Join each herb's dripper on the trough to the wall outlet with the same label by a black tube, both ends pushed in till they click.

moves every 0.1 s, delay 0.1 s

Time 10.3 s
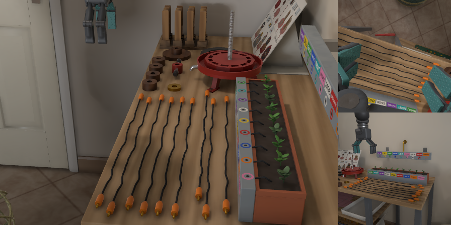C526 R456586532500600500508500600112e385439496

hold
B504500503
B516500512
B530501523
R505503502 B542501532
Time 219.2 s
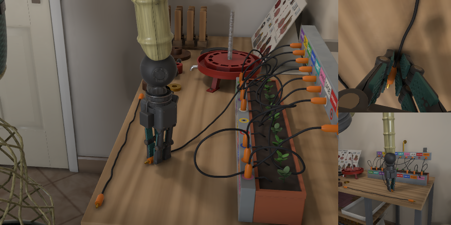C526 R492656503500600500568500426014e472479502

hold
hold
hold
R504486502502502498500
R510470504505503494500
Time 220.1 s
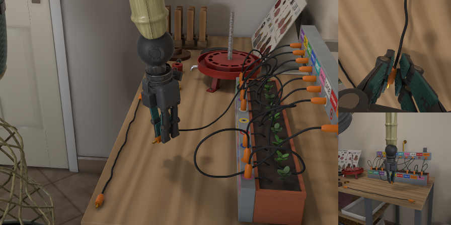C526 R499637505514599510563499422013e461464489

R530443508510509479500e462471465
R534446509511511476500e468479468
R536454510513512473500e481495459
R537464509513512472500e494511453
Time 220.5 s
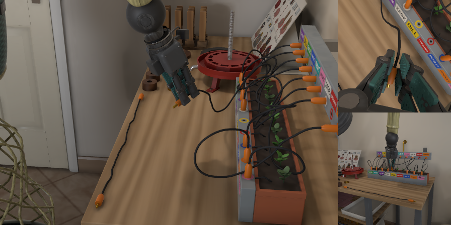C526 R511613508544588520550494414013e445451474

R538473508513510473500e505525451
R537477509514509473500e513535453
R537477510514507472500e520543456
R536480510513506472500e525549464
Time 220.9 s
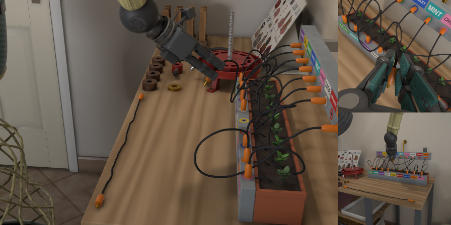C526 R527599512577559524533495406013e445459455

R531493508511505474500e532554476
R525509505509505478500e536556489
R517524503506504482500e538556500
R510535503504504486500e538557508
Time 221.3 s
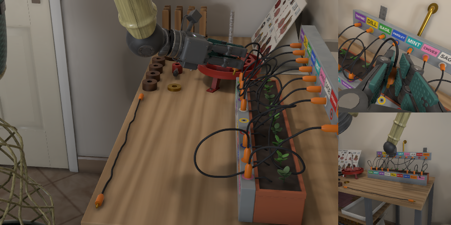C526 R540595515594524523524500403013e457479445

R506542503502504489500e536557511
R504547502501504492500e532556513
R502543501501503494500e525548513
R501534500501502495500e518539511
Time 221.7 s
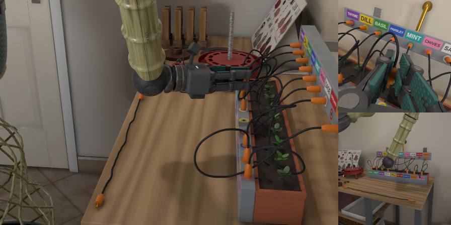C526 R544612515598506518518500402013e472503449

R500522500501502497500e511527507
R499514501501501498500e507518505
R499507501
hold
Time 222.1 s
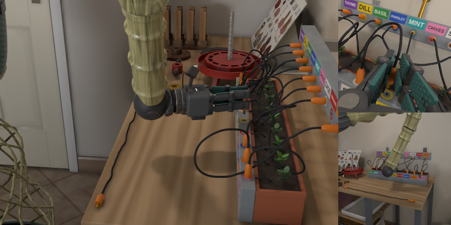C526 R544623515599501515515501401013e478515453

R500501500
hold
hold
hold
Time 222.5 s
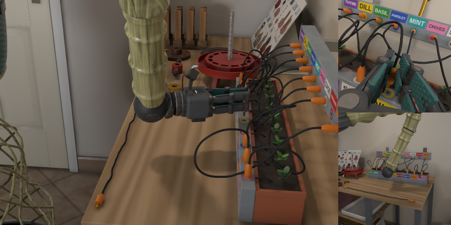C526 R545624515599500515515501401013e478516453

R500499500
hold
R500499500
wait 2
R499504499499501499500
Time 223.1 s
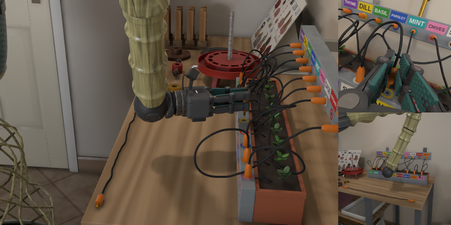C526 R545623515599500515515501401013e478516453

R499508498
R500509499
R500506500
R499506500
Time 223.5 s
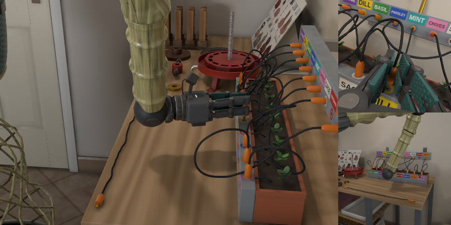C526 R545626515599500514514500401013e479519453

R499506500
R500505500
R500504500
hold
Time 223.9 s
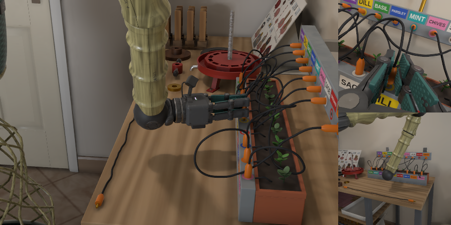C526 R544628515599499514514500401013e479521453

hold
R500507500
R500512500
R500516500
R500518500
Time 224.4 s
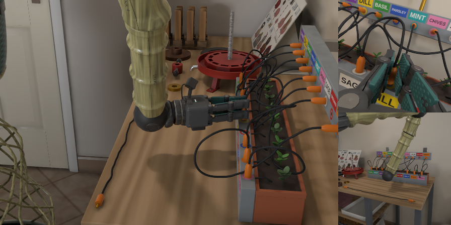C526 R544629515599498514514500401013e480522454

R501520500e504510506
R501521500
hold
R500513500
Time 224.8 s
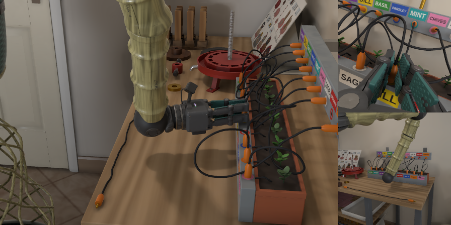C526 R544631514599496514514500401013e481525455

R500506500
R500500500
R500499500
hold
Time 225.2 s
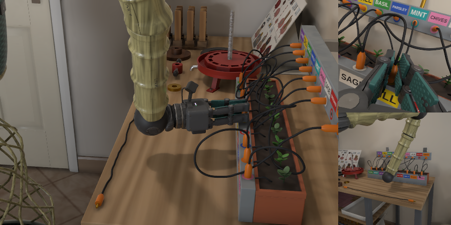C526 R545631514599498514514500401013e480524454

R499499501
hold
R499499501499500501513
hold
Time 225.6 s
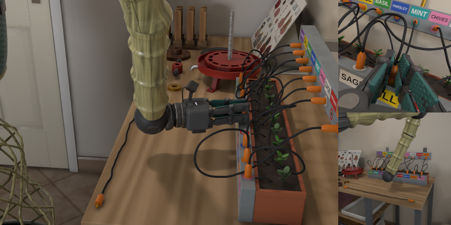C526 R545631515599499514514500401013e480523454

hold
hold
R496499499
R475493496500500502500e495490493
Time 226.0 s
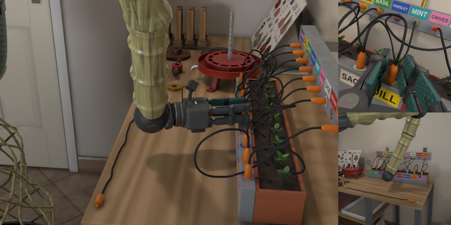C526 R544631515599500514514499401026e480523454

R456486493500501505500e490479487
R463476494499501510503
R481471498497501514504
R491469499496502517500
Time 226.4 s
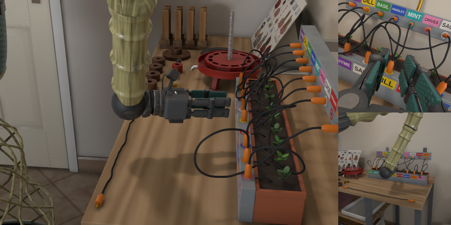C526 R530623512598511514514500401030e476514449

R492470499497502517500e472441493
R490470498497502517500
R487473496496500517504
R482481491495496518500
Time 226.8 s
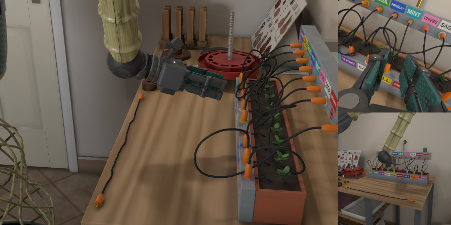C526 R526611511593536510512498401033e464490446

R476489485494492518503
R469497478493487518500e458459486
R463504474492482518503e458467481
R461508472491479518500e459474479
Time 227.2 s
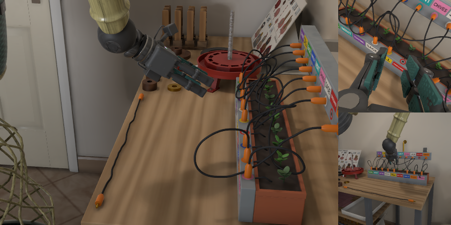C526 R515607504578560519528493404039e447470441

R460510471491478517503e462479482
R459511470490477517500
R458512469488475517503
R456514468486474517500
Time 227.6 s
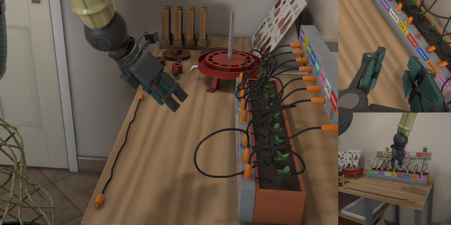C526 R497612492552579531559492420045e431461433

R455517467485473517500
R455521466484473516500
R455525465483473515500
R455529464481473513500
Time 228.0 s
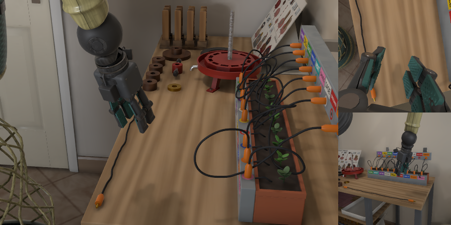C526 R478619478520594527587495451045e425455434

R456530466480474511500
R463525472482478508500
R473519479486484504500
R485510488492491502500
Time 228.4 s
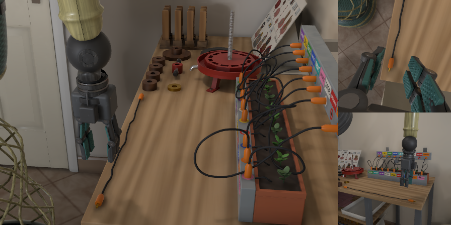C526 R460631464502600505599499484045e440454455

R494504495
R499501499499499500500
hold
hold
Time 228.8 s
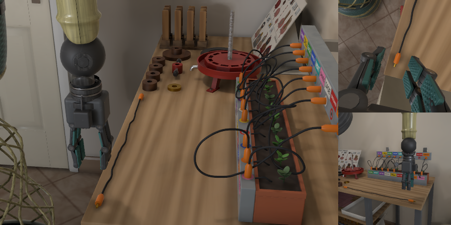C526 R458633462501600501599499489045e446455464

hold
hold
R500500499
hold
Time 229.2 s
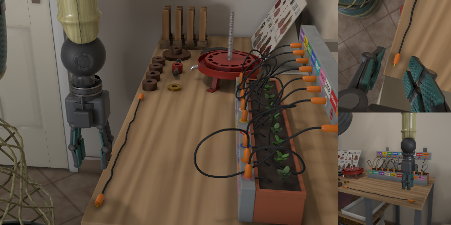C526 R458633462501600500599500489045e446455465

R500500500
hold
hold
R504517500500501500486
R507533500499501500478
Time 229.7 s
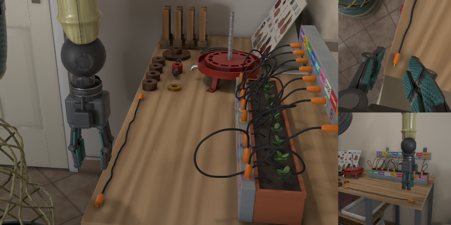C526 R458633462501600500599499489045e446455465

R508541500
R507538500
R502529500e525530504
R499520500e517521504
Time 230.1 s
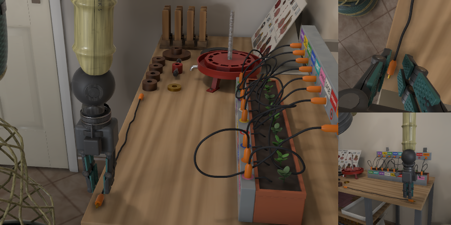C526 R461650462500600499599500489023e461470468

R499513501500500500500e511514503
R500509501e507510502
R501506500e504506501
R500503500e502504501
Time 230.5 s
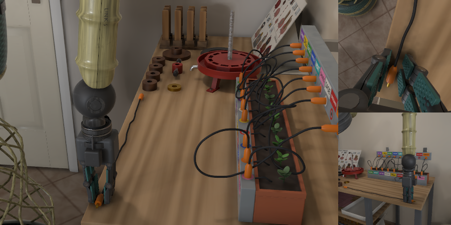C526 R461656462500600499599500488023e467478469

Re502503501
R500502500500500500476
hold
hold
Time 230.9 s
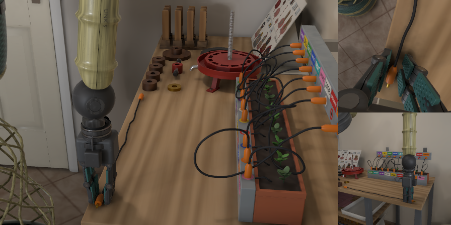C526 R461656462501600500599499489018e467478468

hold
hold
hold
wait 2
R513478502500494500500
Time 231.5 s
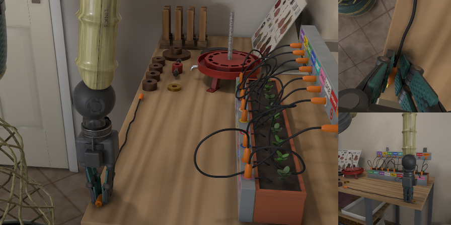C526 R461656462500600500599500489013e467478469

R528455503500487500500
R535443503500483501500
R535443503500482500500e449458469
R538445502500482500500e450467464
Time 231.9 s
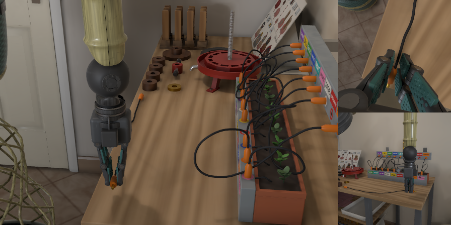C526 R471641463500600500600500504013e454464464

R540448502500482500500e455477464
R543449503500480500500e462487464
R545452503500479500500e471496466
R550458504500477500500e483505469
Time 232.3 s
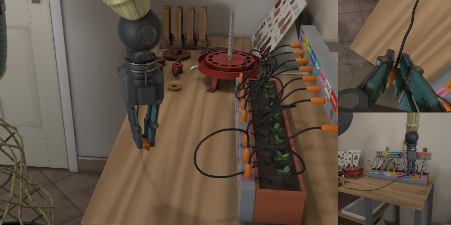C526 R488618464500600500595500532013e435453449

R554464504500474500500e494514473
R559472504500472500500e507521477
R562478505500471500500e517527482
R564485505500470500500e525531488
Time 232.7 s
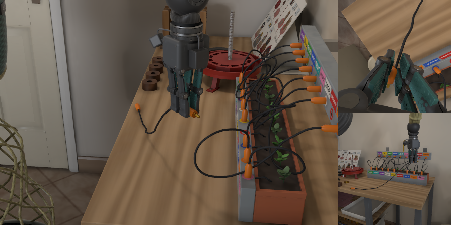C526 R511602465500600500576500565013e431458437

R565490505500470499500e530534493
R566495504501471499500e534536499
R565501502501473499500e537537505
R562511498500478499500e538540509
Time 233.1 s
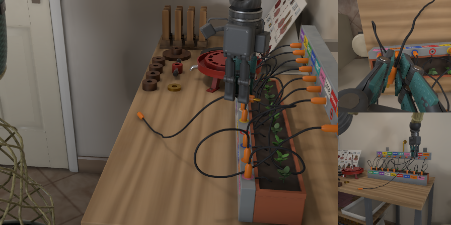C526 R538596467499600500541500591013e444472434

R559518495500482499500e538541513
R548521494500488499500e532537512
R536518495500492498500e523529510
R518510498e512515506
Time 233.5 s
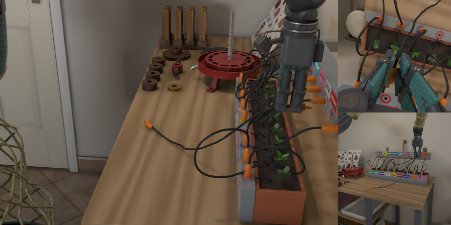C526 R563602465498600500515500599013e460489439

R505503501e504505502
hold
hold
hold
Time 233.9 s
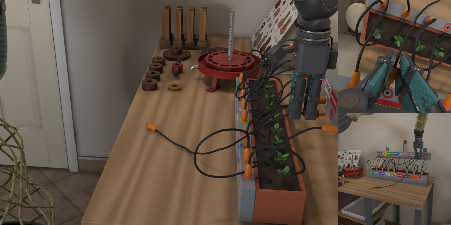C526 R568605464500600500512500599013e463493440

hold
hold
hold
hold
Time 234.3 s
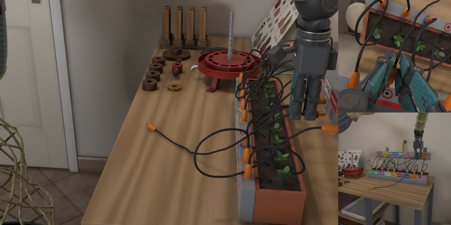C526 R568605464500600500512500599013e463493440

hold
R505499501500499500500
R509498502
R509499502
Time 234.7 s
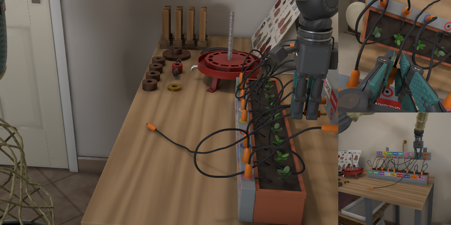C526 R569605464500600500511500599013e463494441

R507499500
R506499499
R506499499
R505499500
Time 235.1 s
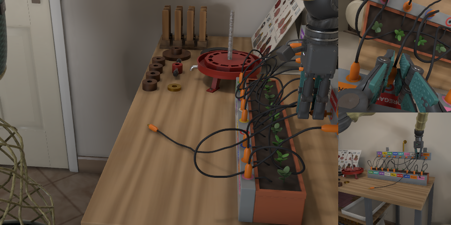C526 R572605464500600500511500599013e465496443

hold
hold
R507500499
R510500499
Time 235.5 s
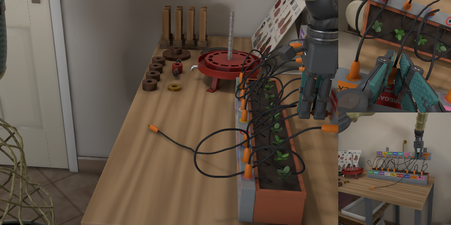C526 R573605464500600500511500599013e466496443

R512500499
R515500499
R516500498
R516500498
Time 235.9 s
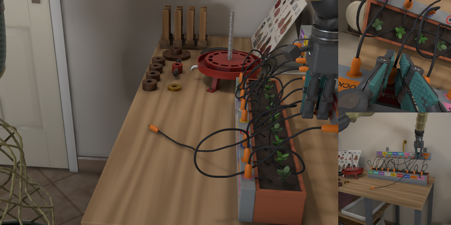C526 R575605464498600500511500599013e468499445

hold
R512500499
R507500499
R503500500
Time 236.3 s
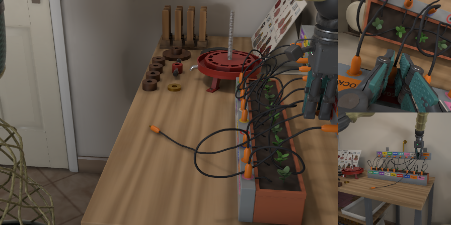C526 R575605464497600500511500599013e469500446

R502500500
hold
R502499501
hold
R500500501500500500500
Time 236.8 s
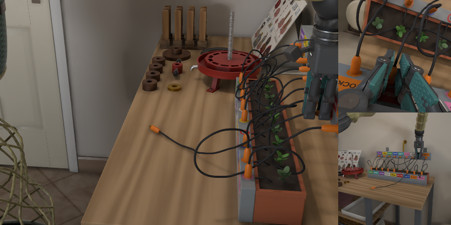C526 R575605464499600500511500599013e468498445

hold
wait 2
R500500501500500500513
hold
hold
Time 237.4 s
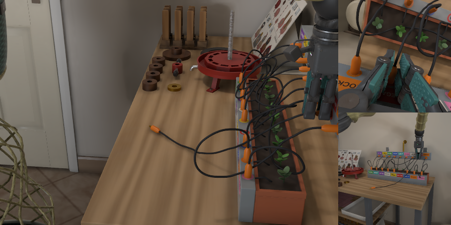C526 R575605464499600500511500599016e468498445

hold
R499498500
R498489500
R497477502500499500500
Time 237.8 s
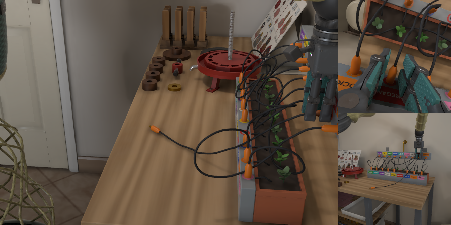C526 R575605464498600500511500599026e468498445

R488467509500493500500
R477462518500485500507
R467474528500476500500e477474487
R461491535500470500510e481482486
